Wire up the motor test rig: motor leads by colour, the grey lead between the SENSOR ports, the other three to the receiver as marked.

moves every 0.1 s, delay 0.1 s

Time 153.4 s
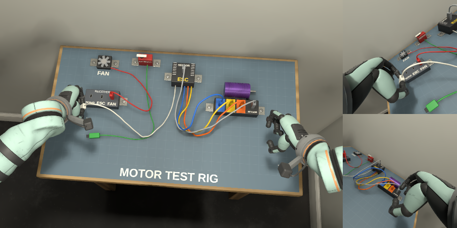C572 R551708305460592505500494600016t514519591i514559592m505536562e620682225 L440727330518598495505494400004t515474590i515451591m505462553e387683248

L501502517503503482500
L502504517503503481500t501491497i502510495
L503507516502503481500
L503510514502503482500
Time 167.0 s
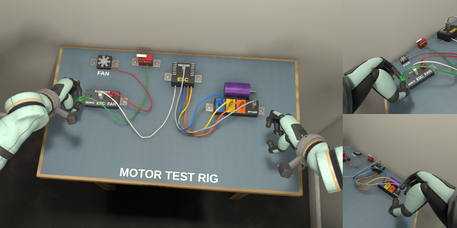C572 R551708305460592505500494600016t514519591i514559592m505536562e620682225 L437727335530595497496498400004t515474591i515452592m506463553e385686248

L494505514501501481500
L495509512501501481500t500495498i501506497
L497512510500501481500t500496498i501505497
L498513506500501482500t500495498i501506497
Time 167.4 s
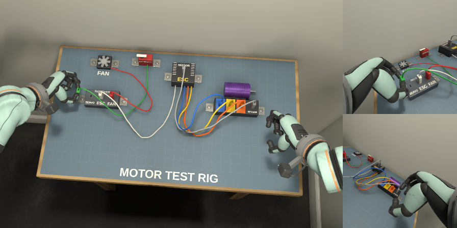C572 R551708305461592505500494600016t514519591i514559592m505536562e620682225 L436730341556583497494500400004t515474590i515452592m506463553e384694249

L500512502501501483500t500494498i501507496
L500507500501500489500t500496499i501505497
hold
hold
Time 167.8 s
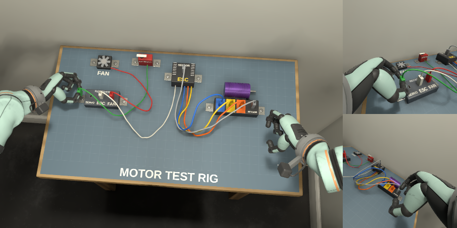C572 R551708305461592505500494600016t514519591i514559592m505536562e620682225 L436735343572570496493502400004t515474591i515452592m506463553e383704250

hold
hold
L501498498
hold
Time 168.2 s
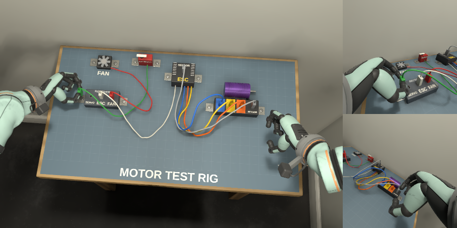C572 R551708305460592505500494600016t514519591i514559592m505536562e620682225 L436734343572570496493502400004t515475591i515452592m506463553e383704250

hold
L506498499500500499500e504499503
L511499499e505498504
L513499499500499499500
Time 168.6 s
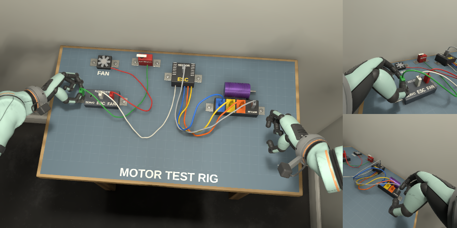C572 R551708305461592505500494600016t514519591i514559592m505536562e620682225 L438734343572569496494502400004t515475591i515452592m506463553e383703250

L512500499
L507501499500499499500
L502502499
L500502499
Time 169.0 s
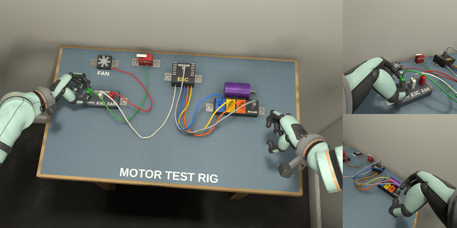C572 R551708305460592505500494600016t514519591i514559592m505536562e620681225 L442735343573568497495501400004t515475591i515452592m506463553e384703251

L500501499
L500501498
L500502498
L500501499
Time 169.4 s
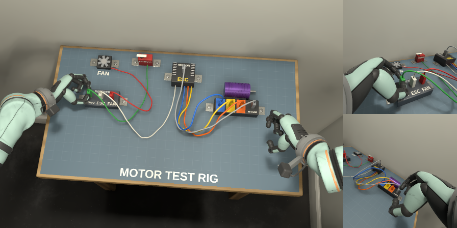C572 R551708305460592505500494600016t514519591i514559592m505536562e620681225 L442737343573568497495502400004t515475591i515452592m506463553e384704251

L500501499
L500502499
Lt500495498
L500501499t499494498i501506497
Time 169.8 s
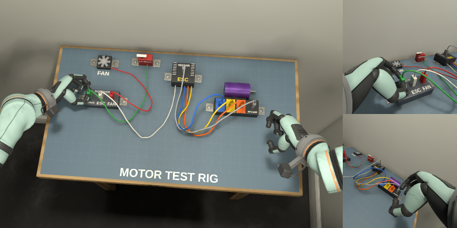C572 R551708305460592505500494600016t514519591i514559592m505536562e620681225 L441737343573568498495502400004t515475591i515452592m506463553e384704251

Lt500493497i502507496
Lt500492497i502508496
Li502509495
L501500499t500491496i501510494
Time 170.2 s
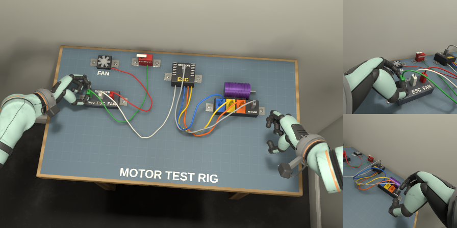C572 R551708305460592505500494600016t514519591i514559592m505536562e620681225 L441738343573568497495502400004t516474590i517452592m506463553e384704251

hold
Lt500484492i501514490
L500500499500499500500t502476486i503521483m500500501
Lt503473482i504524479
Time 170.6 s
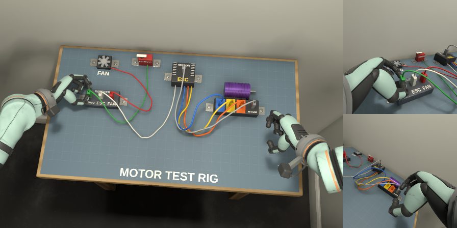C572 R551708305460592505500494600016t514519591i514559592m505536562e620681225 L441738343573568498495502400004t515474590i517452592m506463553e384704251

L500502499501500500500i505524479m500499500
L500503499502502500500
L500504499502503500500t503473481
L500505499501503500500m500500499
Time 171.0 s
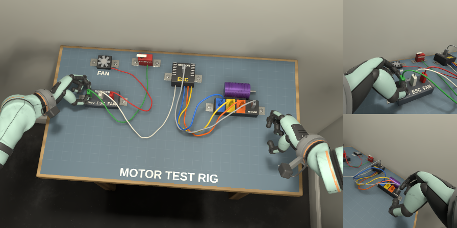C572 R551708304460592505500494600016t514519591i514559592m505536562e620681225 L441738343573568498494504400004t516474591i516452592m506462553e384705250

L501506499501503500500
L501506499502502500500
L500506499502501500500
L500505499501501500500
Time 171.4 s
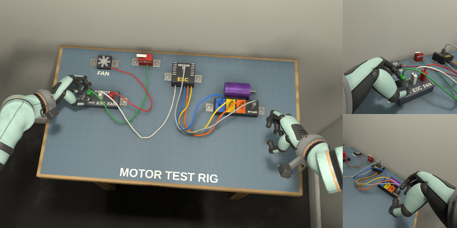C572 R551708305460592505500494600016t514519591i514559592m505536562e620681225 L441739343574568498491506401004t518474591i516452592m506462553e384707251

hold
hold
L501504499500501500500
L501505499501501500500
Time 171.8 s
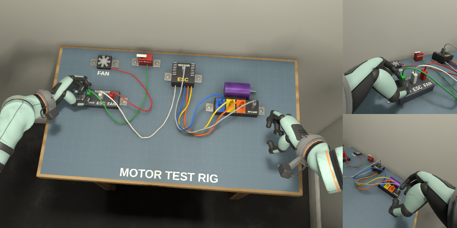C572 R551708305460592505500494600016t514519591i514559592m505536562e620681225 L441739343574568497490507401004t518474591i516452592m506462553e384708251

L501507499
L500508499e502511502
L500509499
L501509499
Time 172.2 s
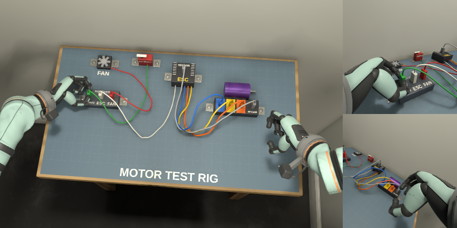C572 R551708304460592505500494600016t514519591i514559592m505536562e620681225 L441740343574568498489508401004t518474591i516452592m506462553e384710251

hold
L501507499
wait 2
L501505499
L501503499
L501501499
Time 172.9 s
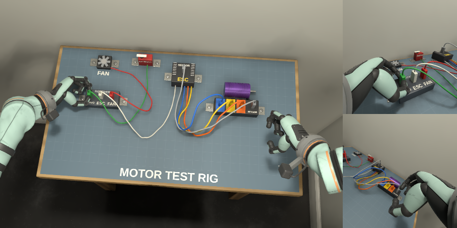C572 R551708304460592505500494600016t514519591i514559592m505536562e620681225 L441740343574568498490508401004t518474591i516452592m506462553e384710251

L501500499t500478486i504520485
Lt500492496i502508496
Lt500501500i500499500
Lt500502500
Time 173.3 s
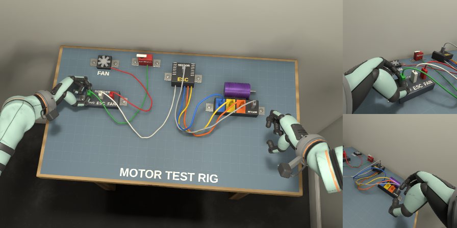C572 R551708305461592505500494600016t514519591i514559592m505536562e620681225 L441740343574568497489508401004t518474591i516452592m506462553e384710251

Lt500502500i499498500
Lt500503500i499497500
Lt499505500i499493500m500500501
L501498499t497504500m500501505
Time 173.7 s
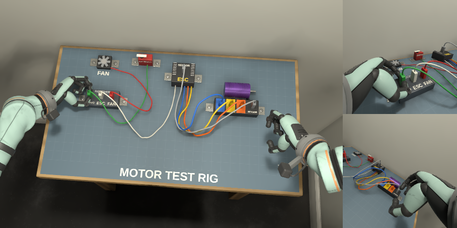C572 R551708305461592505500494600016t514519591i514559592m505536562e620681225 L441741343573568497489508401007t518476591i516450592m506462553e384710251

Lt497501500
Lt497498500m500500505
L500498499t498501500i499497500m500500505
L497492498i499496499
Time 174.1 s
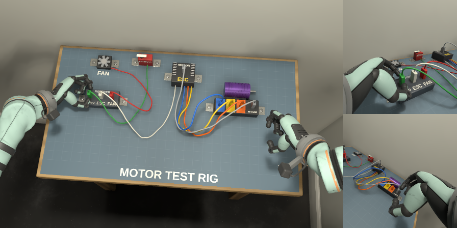C572 R551708305461592505500494600016t514519591i514559592m505536562e620681225 L442741343574568497489508401013t516479591i515444592m506463557e384710251

L495484497500500501500m500501504
L493476494500500505500
L491469489500500509500
L492463480501501511500
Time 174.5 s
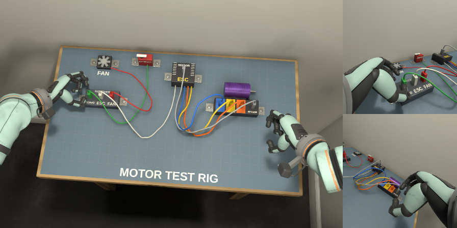C572 R551708305461592505500494600016t514519591i514559592m505536562e620681225 L440735342571570497489507401016t514481591i514440591m506464562e383706249

L494460472501501511500
L496463466500500511500
L499466463500500512500
L502471462501500512500
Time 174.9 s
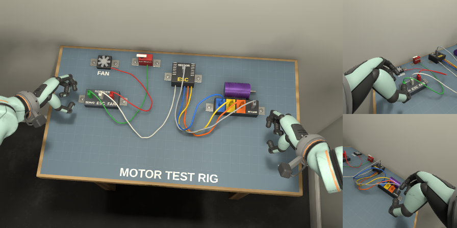C572 R551708305460592505500494600016t514519591i514559592m505536562e620681225 L436719331559581498488507401016t514481591i514440591m506464562e378694241

L504476464500501511500
L505482470500501511500
L505488478500501510500
L503493488500501506500
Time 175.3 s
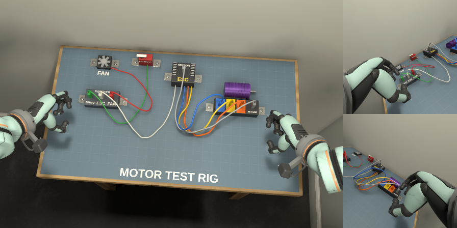C572 R551708305460592505500494600016t514519591i514559592m505536562e620681225 L437709316543590500487506401016t514481591i514440591m506464562e374686232

L501497495
hold
L500499499
hold
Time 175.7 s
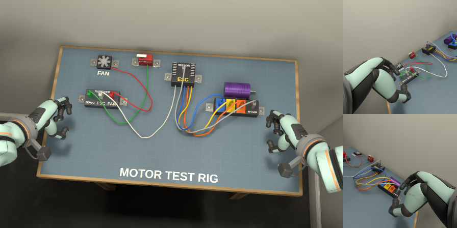C572 R551708305460592505500494600016t514519591i514559592m505536562e620681225 L437708313538592500486505401016t514481591i514440591m506464562e374685231

hold
hold
hold
hold
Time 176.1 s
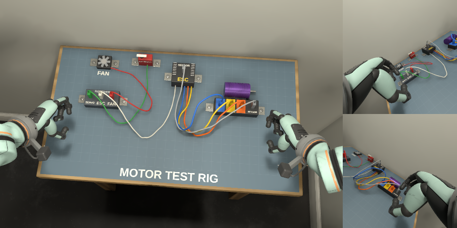C572 R551708305461592505500494600016t514519591i514559592m505536562e620681225 L437708313538592499486505401016t514481591i514440591m506464562e374685231

hold
hold
hold
hold
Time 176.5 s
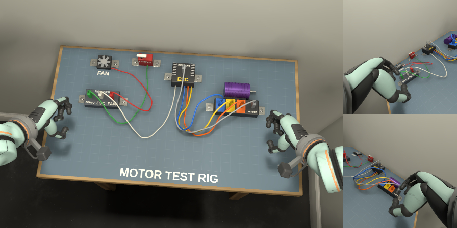C572 R551708305461592505500494600016t514519591i514559592m505536562e620681225 L437708313538592499486505401016t514481591i514440591m506464562e374685231

done
